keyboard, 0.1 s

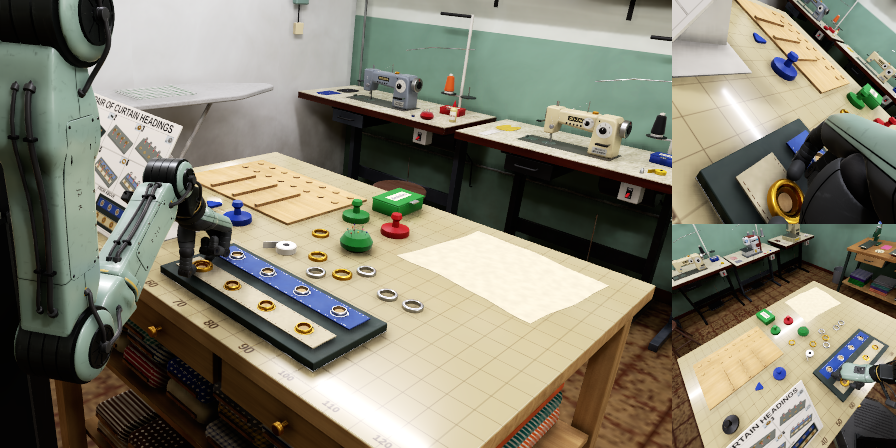R -232 569 1115, 1 100 0, 37 0 93, 26, tips 22 25 129, 23 87 130, 8 54 76, -14 51 68. Base. Camera 595, 3 37 93, 100 -7 0

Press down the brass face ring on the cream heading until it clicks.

> r2 middle 0 -1 2 ring 0 -1 2
